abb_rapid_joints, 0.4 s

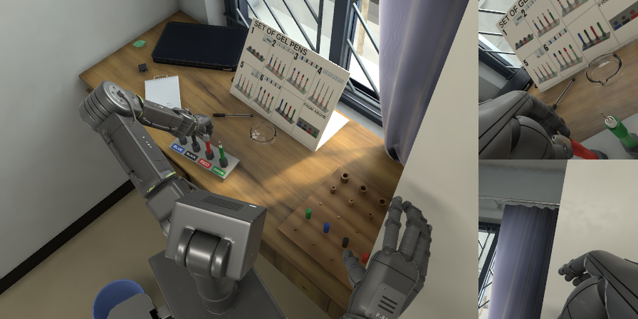R joints 54 143 14 123 -6 22 -153, 235 -120 1640, 53 74 -42, 65 -3 76, 81, tips 13 -10 103, 18 89 104, 3 90 105, -11 90 102, -24 88 86. L joints 23 119 -78 110 19 -14 107, 275 612 1008, 0 0 -100, -80 -60 0, 7, tips 12 -30 105, 20 -50 105, 5 -50 106, -8 -34 52, -18 -33 47. Torso joints 842. Base. Camera 5 -276 2165, 22 53 -82, 87 -49 -8
T_ROB_R: MoveAbsJ [54.4,143.1,14.2,123.1,-5.9,21.5,-153.3], vmax, fine, tool0;
T_ROB_R: g_MoveTo 80.6;
T_ROB_R: Set_thumb [12.6,-10.4,103.3];
T_ROB_R: Set_index [17.7,89.0,104.3];
T_ROB_R: Set_middle [3.3,89.6,105.3];
T_ROB_R: Set_ring [-10.5,89.9,102.2];
T_ROB_R: Set_little [-23.7,87.9,85.8];
T_ROB_L: MoveAbsJ [22.8,118.9,-77.8,110.4,19.1,-13.9,106.8], vmax, fine, tool0;
T_ROB_L: g_MoveTo 6.8;
T_ROB_L: Set_thumb [12.3,-30.1,105.0];
T_ROB_L: Set_index [20.0,-49.6,105.3];
T_ROB_L: Set_middle [4.7,-49.5,105.8];
T_ROB_L: Set_ring [-8.1,-33.7,52.4];
T_ROB_L: Set_little [-18.2,-33.0,47.4];
Set_torso [841.9];
Set_base [0.0,0.0,0.0];

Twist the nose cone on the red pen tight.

T_ROB_R: MoveAbsJ [54.3,143.1,14.2,123.1,-5.9,21.5,-153.3], vmax, fine, tool0;
T_ROB_L: MoveAbsJ [31.9,113.2,-83.8,89.3,-2.6,32.5,82.6], vmax, fine, tool0;
T_ROB_L: g_MoveTo 0.0;
T_ROB_L: Set_thumb [12.8,-35.4,103.6];
T_ROB_L: Set_index [20.0,-46.9,104.9];
T_ROB_L: Set_middle [4.7,-47.6,105.0];
T_ROB_L: Set_ring [-8.1,-33.8,52.3];
T_ROB_L: Set_little [-18.0,-33.0,47.3];
Set_base [0.1,0.0,0.0];
